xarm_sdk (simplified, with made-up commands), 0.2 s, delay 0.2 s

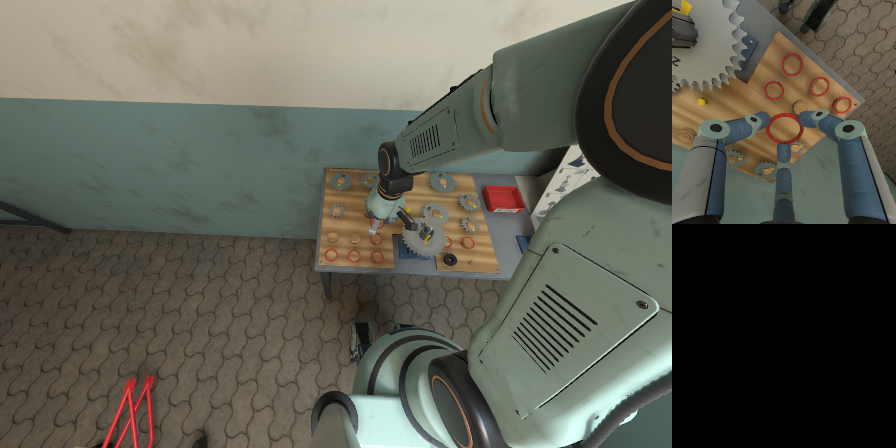R 345 104 942, 0 2 -100, -10 99 2, 38, tips 0 -27 146, 24 14 147, -24 13 147. Base. Camera 36 212 1509, 46 2 -89, 4 -100 0
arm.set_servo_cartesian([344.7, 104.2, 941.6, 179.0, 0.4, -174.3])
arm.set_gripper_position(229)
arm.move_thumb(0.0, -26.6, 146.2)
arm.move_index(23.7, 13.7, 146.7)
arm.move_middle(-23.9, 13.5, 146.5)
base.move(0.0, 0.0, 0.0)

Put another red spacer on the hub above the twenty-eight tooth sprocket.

arm.set_servo_cartesian([334.3, 18.2, 971.1, 178.9, -0.2, -174.8])
arm.set_gripper_position(142)
arm.move_thumb(0.0, -23.5, 145.3)
arm.move_index(19.0, 11.0, 145.4)
arm.move_middle(-19.5, 11.7, 145.3)
